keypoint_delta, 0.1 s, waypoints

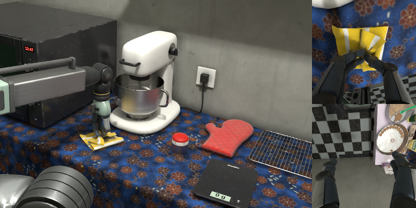R -85 490 277, 0 100 0, 47 0 88, 126, tips 0 -75 146, 12 74 147, -12 74 147. L -166 691 1182, 0 100 0, 60 0 -80, 0, tips 0 7 143, 12 -6 145, -12 -7 145. Camera 1485, 2 43 90, 100 -6 0

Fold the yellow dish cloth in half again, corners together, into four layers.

R500500500500500500500500500 L497500503500500502500499502t500505501i500495501m500496501
